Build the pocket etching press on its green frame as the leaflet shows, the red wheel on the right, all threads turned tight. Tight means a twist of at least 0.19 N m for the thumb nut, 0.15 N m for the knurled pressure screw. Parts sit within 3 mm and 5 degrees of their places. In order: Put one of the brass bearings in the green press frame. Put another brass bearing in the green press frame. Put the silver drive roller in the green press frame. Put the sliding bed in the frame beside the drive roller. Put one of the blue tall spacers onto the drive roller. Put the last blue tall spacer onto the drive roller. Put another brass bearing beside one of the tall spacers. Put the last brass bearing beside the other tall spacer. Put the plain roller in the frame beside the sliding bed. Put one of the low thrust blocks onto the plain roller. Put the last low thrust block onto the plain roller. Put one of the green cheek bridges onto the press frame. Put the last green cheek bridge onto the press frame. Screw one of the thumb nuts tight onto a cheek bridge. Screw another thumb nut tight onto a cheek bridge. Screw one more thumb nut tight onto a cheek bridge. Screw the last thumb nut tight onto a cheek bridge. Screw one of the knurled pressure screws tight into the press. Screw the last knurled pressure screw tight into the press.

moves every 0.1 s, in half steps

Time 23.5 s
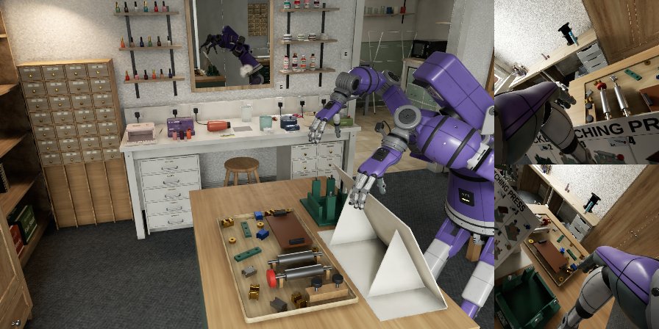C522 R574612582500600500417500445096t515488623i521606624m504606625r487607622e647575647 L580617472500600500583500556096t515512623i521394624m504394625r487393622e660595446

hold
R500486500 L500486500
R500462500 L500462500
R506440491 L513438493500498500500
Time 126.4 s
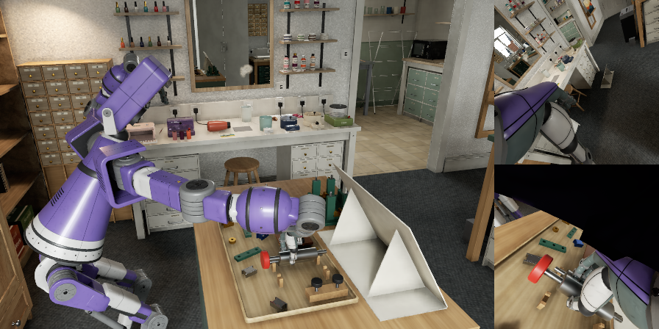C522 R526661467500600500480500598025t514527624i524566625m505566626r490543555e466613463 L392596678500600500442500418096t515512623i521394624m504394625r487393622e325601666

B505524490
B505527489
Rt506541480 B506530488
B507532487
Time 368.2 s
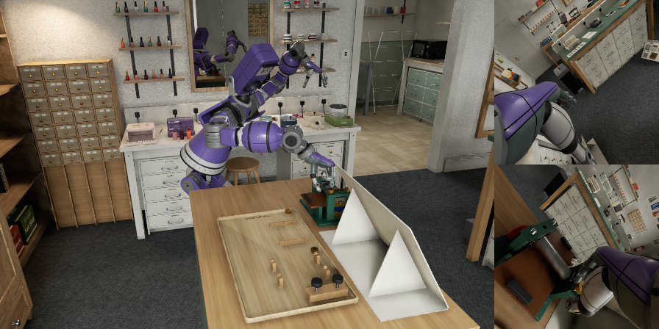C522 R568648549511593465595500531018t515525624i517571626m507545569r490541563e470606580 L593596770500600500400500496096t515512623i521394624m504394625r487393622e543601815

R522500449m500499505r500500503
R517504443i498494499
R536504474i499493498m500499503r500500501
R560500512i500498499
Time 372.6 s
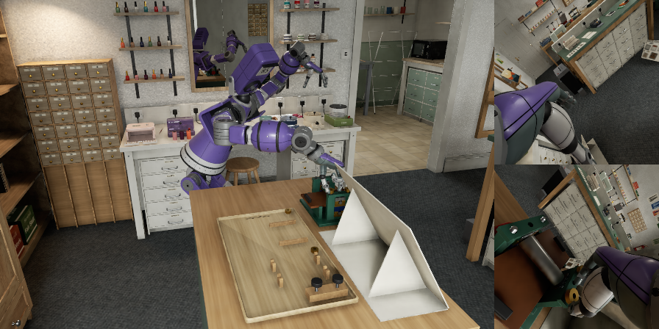C522 R575649549511593464595501530022t510519625i515568625m507544574r490540566e479604581 L593596770500600500400500496096t515512623i521394624m504394625r487393622e543601815

R484498530t508505499
R478498500t506508499
R482500489t501503500
hold
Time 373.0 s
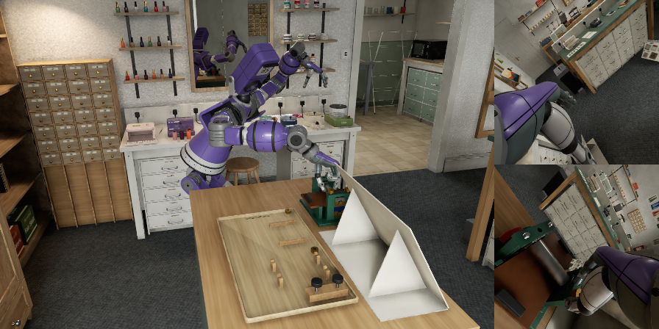C522 R571649551511593464595500531015t516526624i515568625m507544574r490540566e474605580 L593596770500600500400500496096t515512623i521394624m504394625r487393622e542601815

R500500500t498499500
hold
R496500499
R477500497
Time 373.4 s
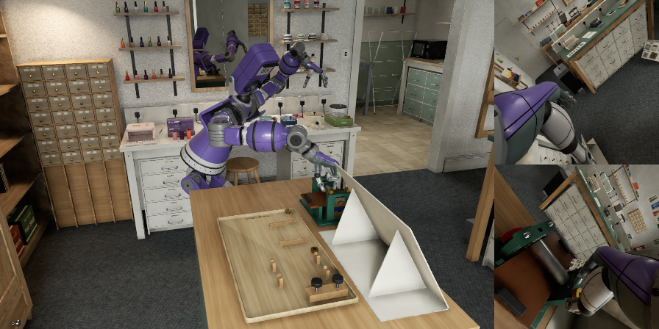C522 R571649551511593464595501531016t515525624i515568625m507544574r490540566e473605580 L593596770500600500400500496096t515512623i521394624m504394625r487393622e542601815

R466500493
R487500478
R517500464
R520502449
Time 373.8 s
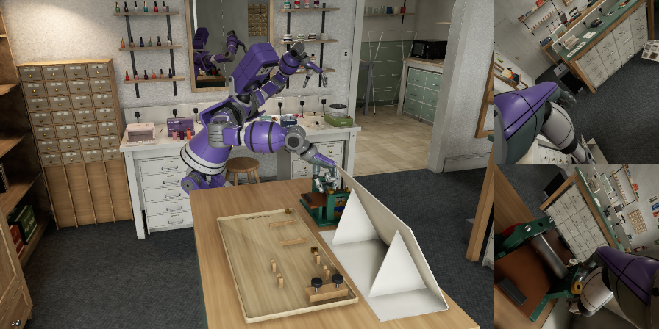C522 R570648547511593465595500531019t515525624i515574626m507544574r490540566e473606580 L593596771500600500400500496096t515512623i521394624m504394625r487393622e542601815

R516502446i499493499
R536502474i500492499e550484506
R562500512i500498500
R535498532
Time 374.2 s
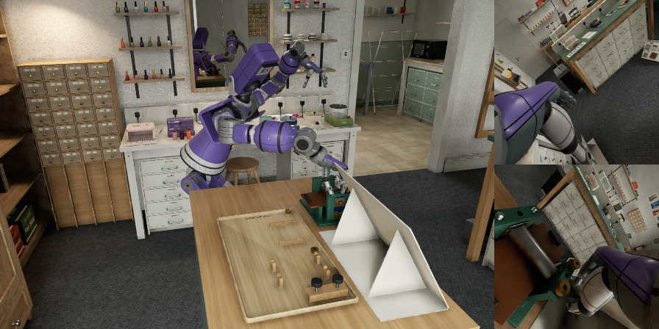C522 R578649544511593465595501531016t515525624i515567625m507544574r490540566e484603581 L593596770500600500400500496096t515512623i521394624m504394625r487393622e542601815

R492500540i500501500
R476498544i500501500
R481498549t506502500
R463498528t508506500
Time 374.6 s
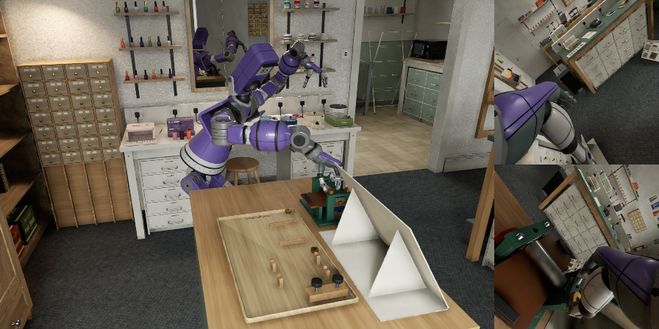C522 R574649552511593464595501531019t514522625i515568625m507544574r490540566e477604580 L593596770500600500400500496096t515512623i521394624m504394625r487393622e542601815

R444498493t506508499
R467502468t501502500
R508500458t499500500
R522502447
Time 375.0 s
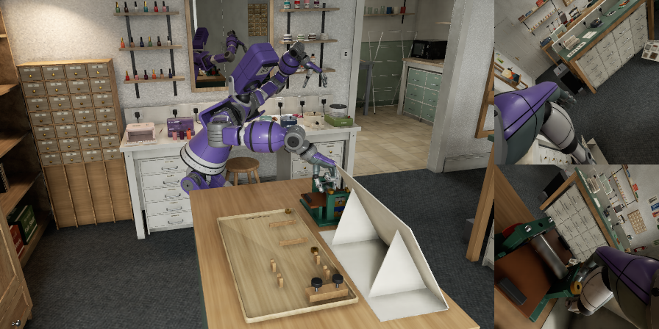C522 R569648548512593465595500532018t516526624i516574626m507544574r490540566e473605580 L593596771500600500400500495096t515512623i521394624m504394625r487393622e542601815

R518504445i499493499
R536502474i500493499
R560498512i500498500
R535500534
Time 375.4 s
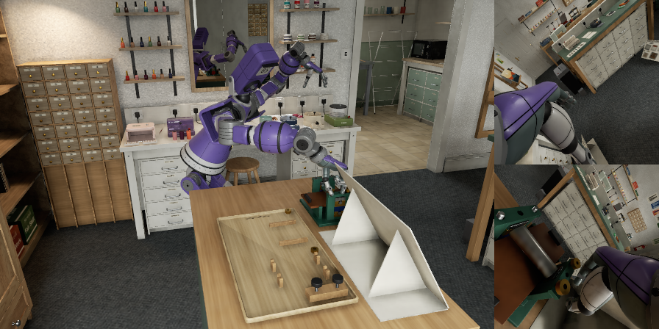C522 R578649543511593465595501531015t516526624i515568625m507544574r490540566e483604581 L593596770500600500400500496096t515512623i521394624m504394625r487393622e542601815

R494500542i500501500
R476500544
R479498549
R461498528t508505500
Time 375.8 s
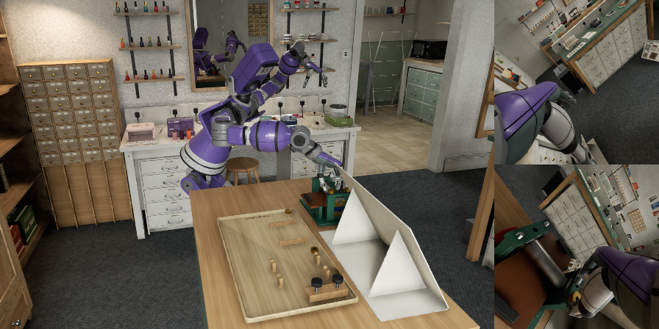C522 R574649552511593464595500531019t514522625i515568625m507544574r490540566e477604580 L593596770500600500400500496096t515512623i521394624m504394625r487393622e542601815

R444498495t506508499
R467502468t501502500
R508502458t499500500
R520502447
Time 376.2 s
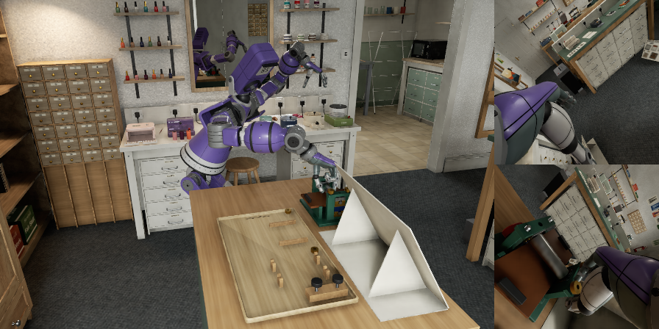C522 R570648546511593465595500531018t516526624i516574626m507544574r490540566e473606580 L593596771500600500400500495096t515512623i521394624m504394625r487393622e542601815

R516504446i499493499
R536504476i500493499e550484506
R560498512i500498500
R537496533
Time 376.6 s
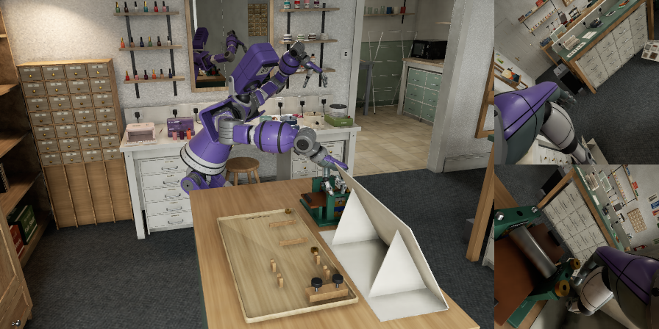C522 R578649543511593465595501531015t515526624i515568625m507544574r490540566e484603581 L593596770500600500400500496096t515512623i521394624m504394625r487393622e542601815

R492502540i500501500
R476500544
R479498549
R463498528t508505500
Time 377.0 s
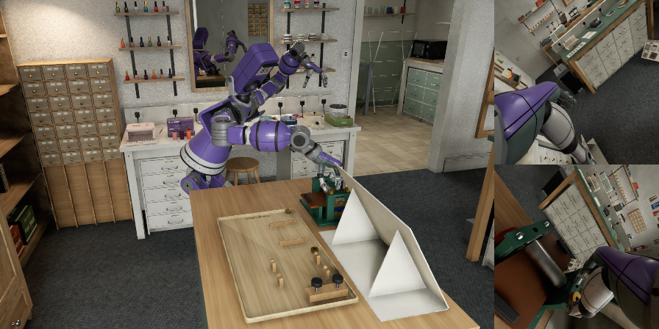C522 R574649552511593464595500531019t513522625i515568625m507544574r490540566e477604580 L593596770500600500400500496096t515512623i521394624m504394625r487393622e542601815

R444498495t507507499
R467500468t502502500
R508500458t499500500
R520502447
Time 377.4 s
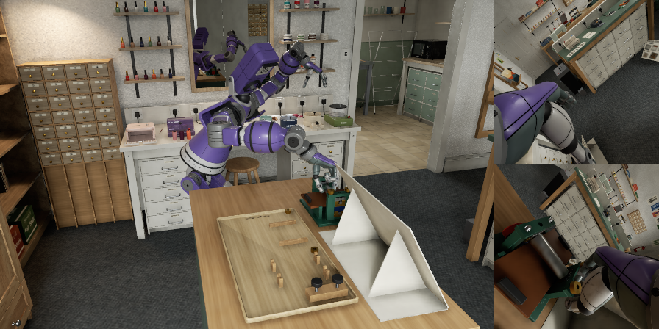C522 R570648546511593465595500531018t516526624i516574626m507544574r490540566e473606580 L593596771500600500400500495096t515512623i521394624m504394625r487393622e542601815

R518504445i498493499
R536502476i499492499e550484506
R560500512i500498500
R535498534
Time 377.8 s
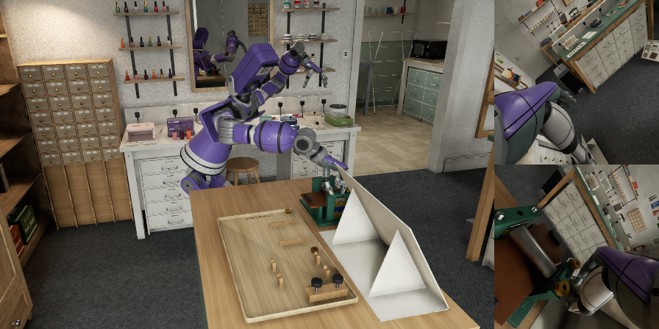C522 R577649542511593465595500531015t516526624i515567625m507544574r490540566e484603581 L593596770500600500400500496096t515512623i521394624m504394625r487393622e542601815

R492500540i500501500
R476498544
R485498548
R486498523t507505500
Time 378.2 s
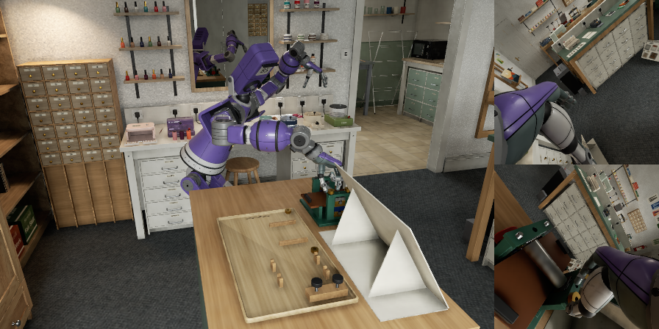C522 R574649552511593464595501531021t513520625i515568625m507544574r490540566e477604580 L593596770500600500400500496096t515512623i521394624m504394625r487393622e542601815

R484498489t506508499
R488502470t503506499
R498502472t501503499
R504500487t498499500
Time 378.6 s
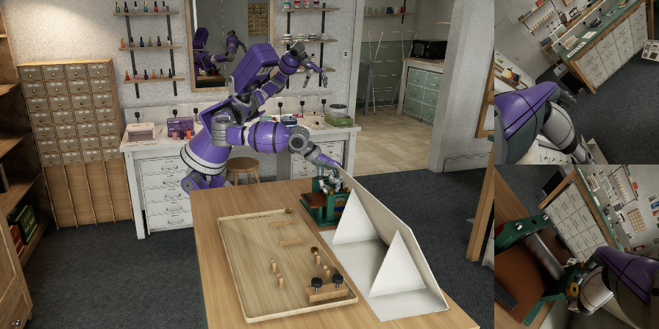C522 R573649546511593465595500531014t517527624i515568625m507544574r490540566e476604580 L593596770500600500400500496096t515512623i521394624m504394625r487393622e542601815

hold
hold
hold
R498502500t499502500i500498500
R498502502t499504500i500495500
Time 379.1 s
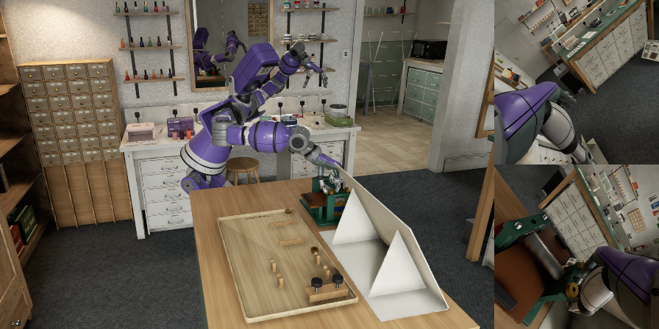C522 R573649547511593464595501531015t515526624i515568625m507544574r490540566e477604580 L593596770500600500400500496096t515512623i521394624m504394625r487393622e542601815

Rt500504500
R498500502t500504500i500495500
Rt501506498i501493498
Rt503520493i504479492m500500498r500500498
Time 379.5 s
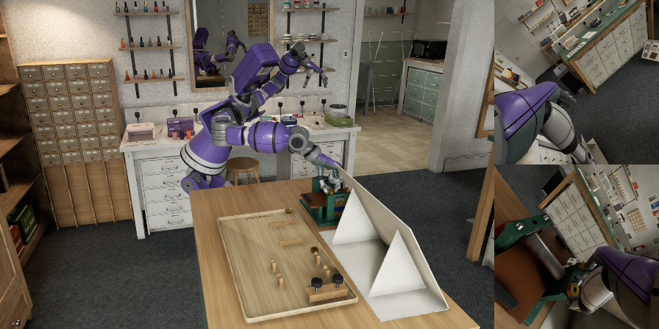C522 R572649547511593464595500531010t514529624i515564626m507544574r490540566e476605580 L593596770500600500400500496096t515512623i521394624m504394625r487393622e542601815

Rt504533486i506467484m500500497r500500497
Rt506540480i508461478m500500497r500500497
Rm500500497r500500497
Rt508538480i508460477m500500497r500500497
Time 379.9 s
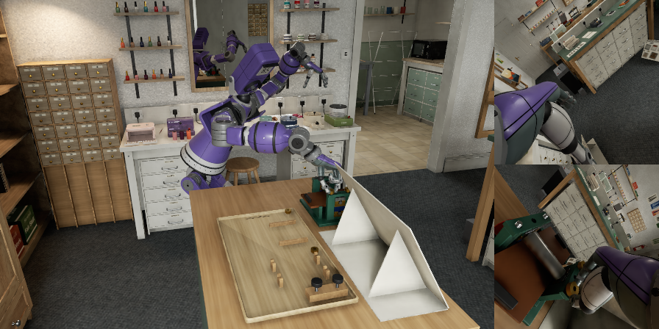C522 R573649546511593464595500530005t512533623i516562625m507544570r490540562e476605580 L593596770500600500400500496096t515512623i521394624m504394625r487393622e542601815

Rm500500497r500500497
Rt510537481m500500497r500501497
R499498504500500500500
Rm500500497r500501498
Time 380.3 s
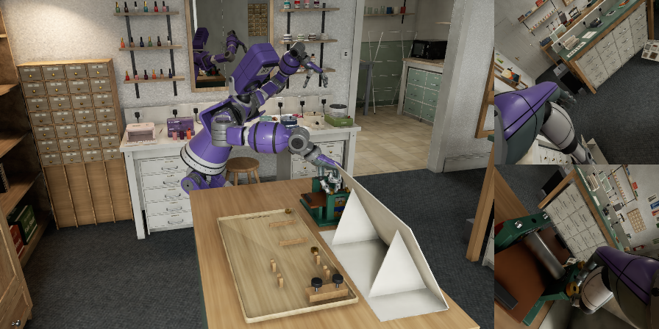C522 R573649546511593464595500530005t511533623i515562625m507544567r490541558e476605580 L593596770500600500400500496096t515512623i521394624m504394625r487393622e542601815

R499498506500502500500
R499498506500514500500i509461478m500500497r500501498
R501498506500528502500
R501498506500536502500t511537480m499501498r500501499
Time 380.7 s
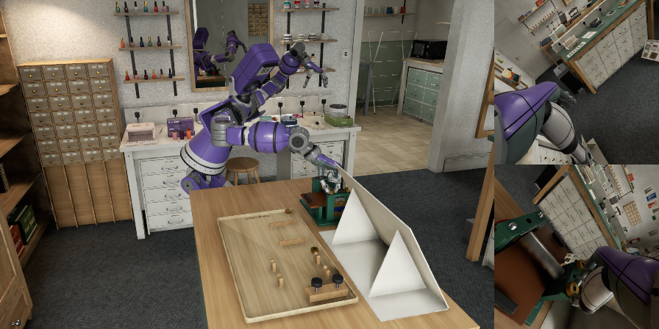C522 R573649546508593463598500520005t512533623i515562625m507544563r490542556e476604580 L593596770500600500400500496096t515512623i521394624m504394625r487393622e542601815

R503498505500538500500
R503498505500536500500
R504498507500536500500
R506498507500538500500
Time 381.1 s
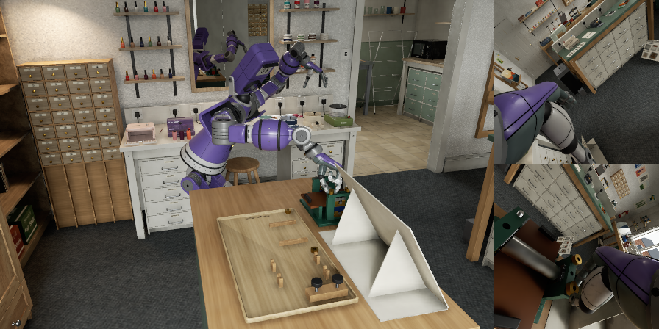C522 R572649546497593463600500493005t513534623i515562625m506545562r490543556e477603581 L593596770500600500400500496096t515512623i521394624m504394625r487393622e542601815

R506498507500538500500
R506498507500536500500
R507498507500536500500
R507498507500536500500
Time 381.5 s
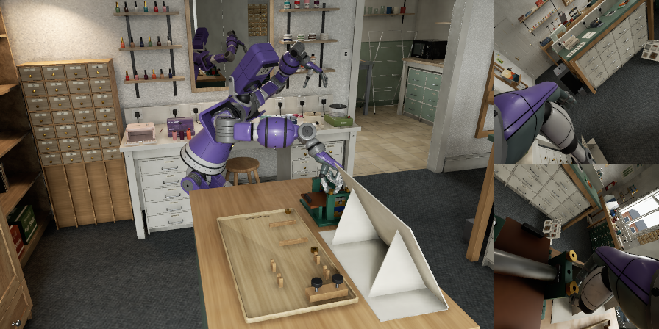C522 R572649546487593465594500466005t513533623i515562625m506545562r490543556e481601581 L593596770500600500400500496096t515512623i521394624m504394625r487393622e542601815

R507498505500538500500
R509498504500536500500
R509498504500536500500t511537480e537482511
R509498504500538500500
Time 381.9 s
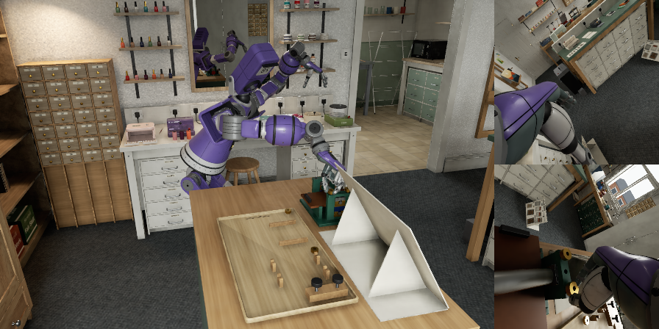C522 R572649546479593469583500444005t513533623i515562625m506545562r490543556e488599583 L593596770500600500400500496096t515512623i521394624m504394625r487393622e542601815

R509498504500536500500
R511500504500536500500
R511500504500536500500
R511500504500536500500
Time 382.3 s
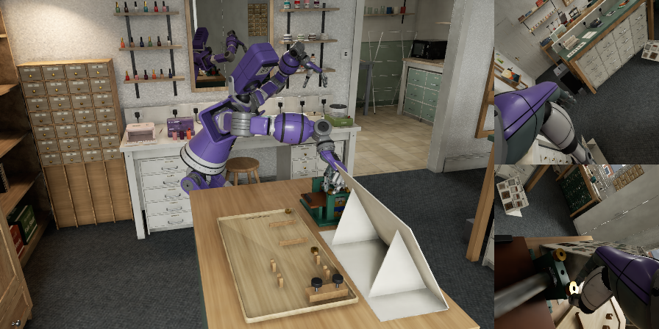C522 R572649546470593477562500421005t513533623i515561625m506545562r490543556e496597585 L593596770500600500400500496096t515512623i521394624m504394625r487393622e542601815

R511500504500536500500
R513500502500538500500
R513500502500536500500
R513500502500536498500t512539479i509463479e548496525
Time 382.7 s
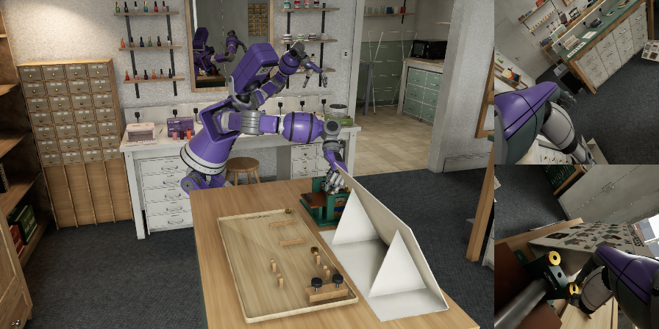C522 R572649546465592486538501407006t513532623i516561624m506545562r490543556e505597589 L593596770500600500400500496096t515512623i521394624m504394625r487393622e542601815

R512500500500534498500
R513498502500520500500
hold
R511500502500502498500
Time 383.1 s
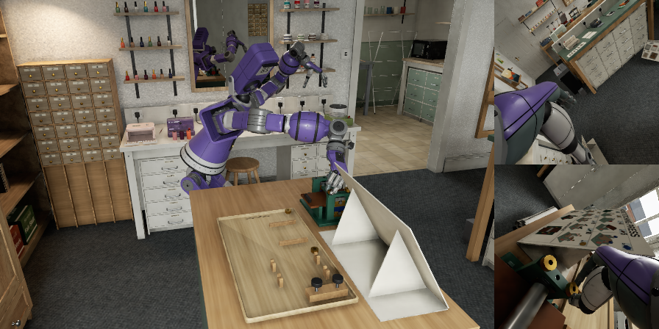C522 R572649546463592492522501403006t513532623i516561624m506545562r490543556e511597592 L593596770500600500400500496096t515512623i521394624m504394625r487393622e542601815

hold
hold
R513498502t510530487i506471486
Rt504511497i502490497
R513496502t500499500i500501500
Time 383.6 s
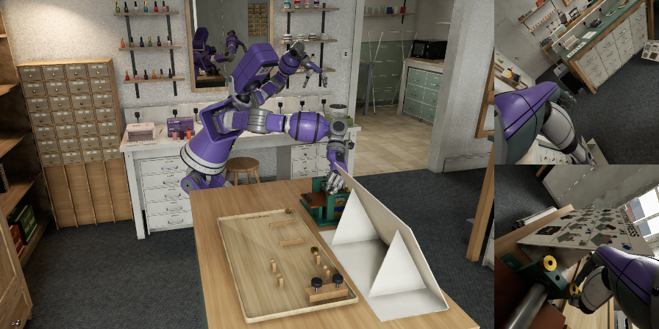C522 R572649546463593492522500402007t513531624i516561625m506545562r490543556e511597592 L593596770500600500400500496096t515512623i521394624m504394625r487393622e542601815

R511496502i500501500
Rt501500500i500501500
Rt502500499i500501499
Rt503496500i500505500m500500502r500499502
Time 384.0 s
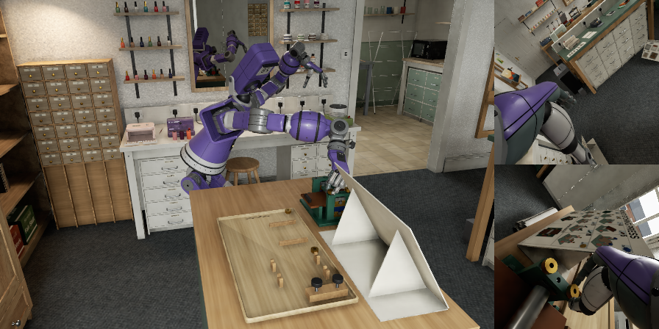C522 R573649547463593492522500402012t511527624i515564625m506545562r490543556e512597592 L593596770500600500400500496096t515512623i521394624m504394625r487393622e542601815

Rt504496500i500507500r500499505
R500500500500492500500t504497500m500500505r500497506
R498502502500454500500t502499500i500501500m500500506r500498506
R497504505500412500500m500500506r500499505
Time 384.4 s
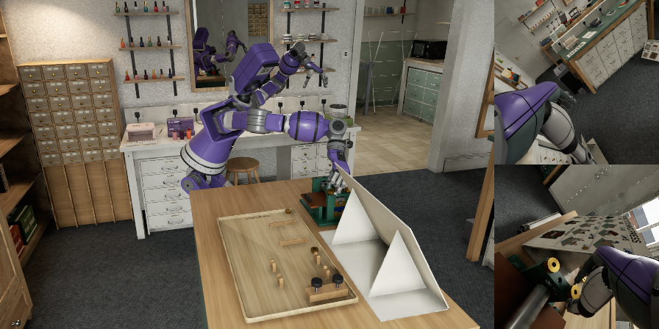C522 R574649547465593487536500407019t516524624i515571625m506545567r490540562e507597590 L593596770500600500400500496096t515512623i521394624m504394625r487393622e542601815

R493502506500394500500m500500504e380508453
R493500506500388498500r500500502e384514462
R493500506502396498500m500500502
R493502504502404500500m500500502
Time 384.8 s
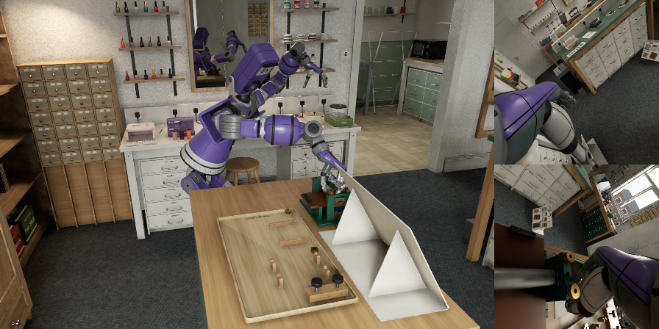C522 R573649547481592467588500452019t516524624i515570625m506545571r490540566e484600582 L593596770500600500400500496096t515512623i521394624m504394625r487393622e542601815

R494500499502410500500
R493500497502416500500m500500502
R493498497502424498500
R497498496501448496500m500499501
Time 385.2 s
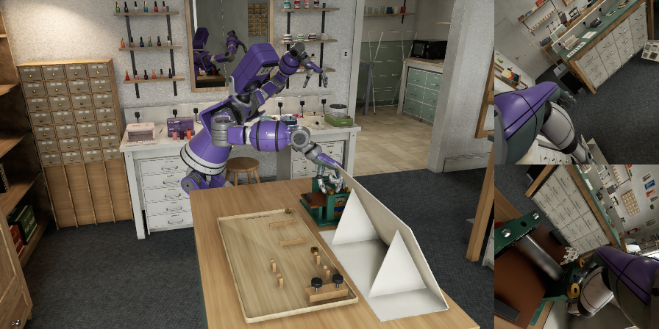C522 R572649547507593463598501521019t516524624i515570625m506544574r490540566e476605580 L593596770500600500400500496096t515512623i521394624m504394625r487393622e542601815

R500500498500478498500
hold
hold
R500500500502500500500t500499500i500501500
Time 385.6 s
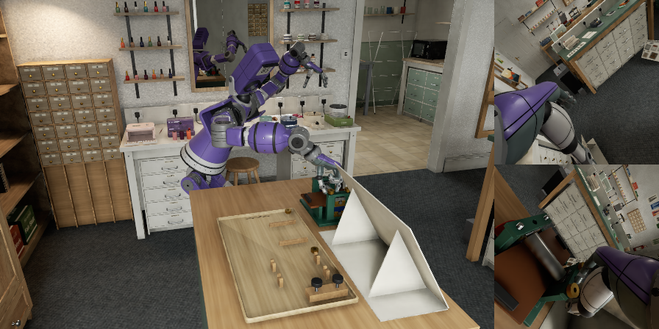C522 R573649547511593464595500531018t516524624i515570625m506543574r490540566e476606580 L593596770500600500400500496096t515512623i521394624m504394625r487393622e542601815

R500498500t500506499i501494499m500500499r500500499
Rt499501501i499500501m500500501r500500501
R499498504t500506499i500495499m500501500r500501500
R495498515t501517496i502484496m500500497r500501498
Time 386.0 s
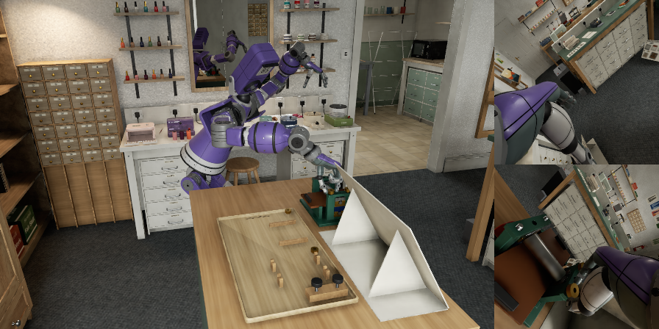C522 R572649547511593465595500531014t515526624i515568625m506543574r490540566e476606580 L593596770500600500400500496096t515512623i521394624m504394625r487393622e542601815

R489498525t500499500i500501500m500500501r499500500
R473498518t500495501m500500501r500499501
R462500504t499492502i498508502m500500502
R484500483t500496501i499503501
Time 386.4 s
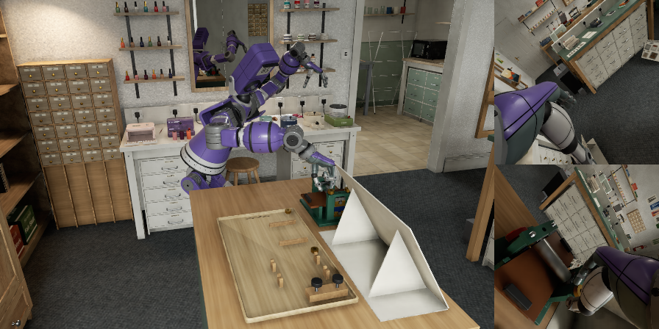C522 R567649551512593465595500531015t515526624i515568625m506544574r490540566e470607580 L593596770500600500400500496096t515512623i521394624m504394625r487393622e542601815

R516500466t500499500e529484502
R522502449i499499500
R519504441i498498499
R537506470i499494499
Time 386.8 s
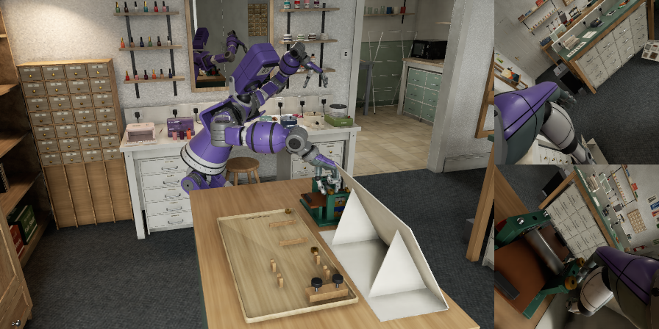C522 R571649542511593465595500531017t515525624i515570626m506543574r490540566e476605580 L593596770500600500400500496096t515512623i521394624m504394625r487393622e543601815

R559500510
R533498534
R494500542
R479500545t502501500
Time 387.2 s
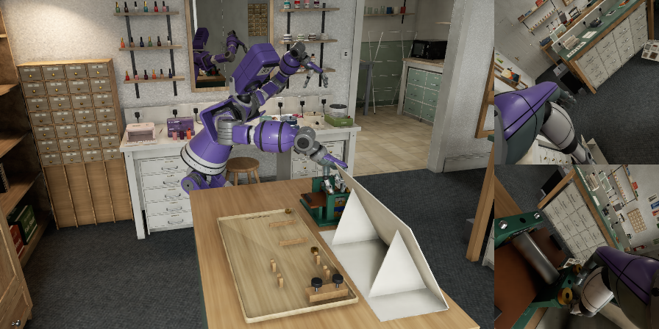C522 R577649546511593464595500531017t510524624i515568626m506543574r490540566e480604581 L594596770500600500400500496096t515512623i521394624m504394625r487393622e543601815

R480498551t508502501
R461498528t512507500
R444500493t508509500
R467502468t501502500
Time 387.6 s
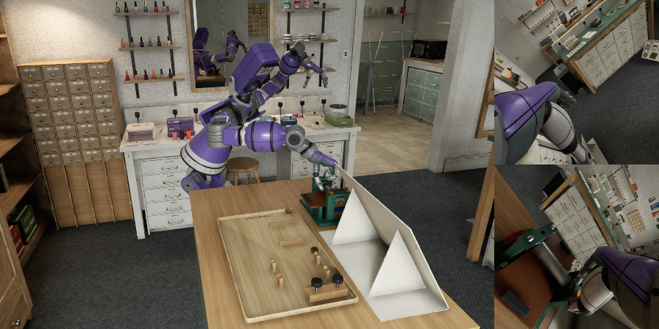C522 R568649552511593464595500531015t517526624i515568626m506543574r490540566e470607580 L593596771500600500400500496096t515512623i521394624m504394625r487393622e542601815

R508502458t498499500
R522500449e543484501
R519504443e541488502
R537504472e550484506
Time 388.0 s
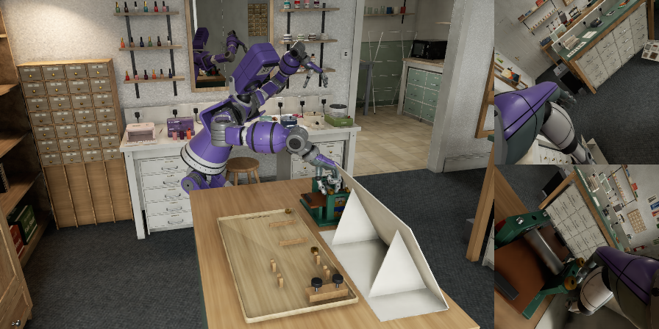C522 R571649543511593465595500531016t516525624i515570626m506543574r490540566e477605580 L594596770500600500400500496096t515512623i521394624m504394625r487393622e542601815

R559500510e557484509
R535496534
R492500542
R477500546
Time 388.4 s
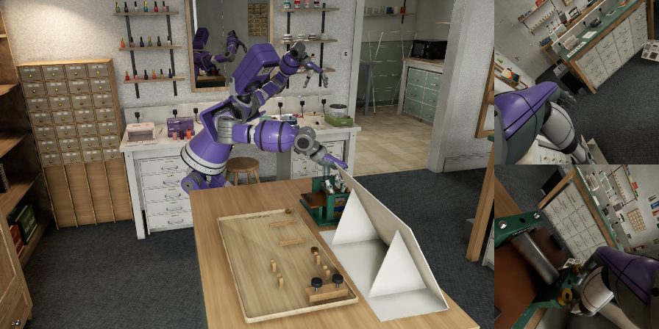C522 R577649547512593464595500531016t507525624i515568626m506543574r490540566e480603581 L594596770500600500400500496096t515512623i521394624m504394625r487393622e543601815

R477500549t509501501
R459502529t513504501
R442508493t513505500
R467502466t503502500
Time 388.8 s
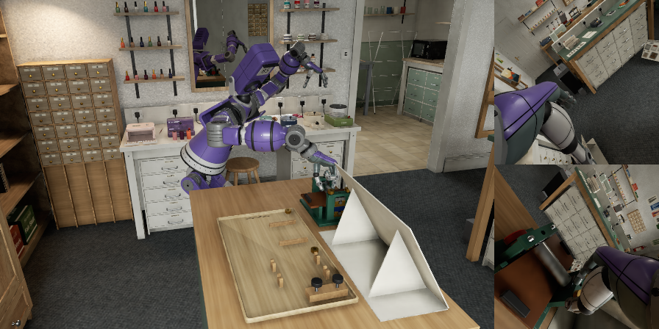C522 R569649552512593464595500531016t517525625i515568626m506543574r490540566e470606580 L593596771500600500400500496096t515512623i521394624m504394625r487393622e543601815

R506500458t498500500
R522500449
R515504444
R512506477i499494499
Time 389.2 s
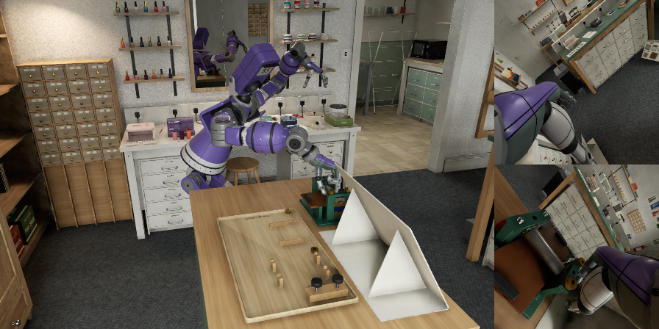C522 R571649543511593465595500531016t516526625i515570626m506543574r490540566e476605580 L594596770500600500400500496096t515512623i521394624m504394625r487393622e543601815

R520500516
R515496534i500499500
R503498526
R496500511
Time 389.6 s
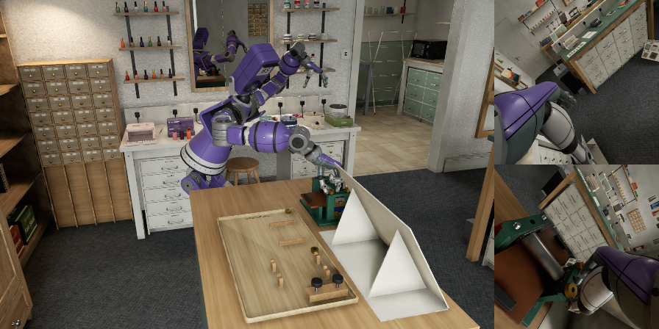C522 R573649547511593465595500531015t516525625i515568626m506543574r490540566e477605580 L593596770500600500400500496096t515512623i521394624m504394625r487393622e543601815

hold
hold
hold
R500502502t500506500i501494500
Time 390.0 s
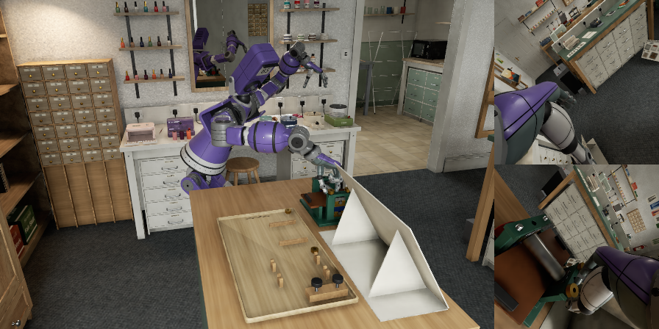C522 R573649547511593465595500531015t516525625i515568626m506543574r490540566e476605580 L593596770500600500400500496096t515512623i521394624m504394625r487393622e543601815

hold
R500502500t499506500i500494500
Rt500508498i501492498
Rt502525491i504476491m500500497r500501498
Rt505539481i508463480r500500497
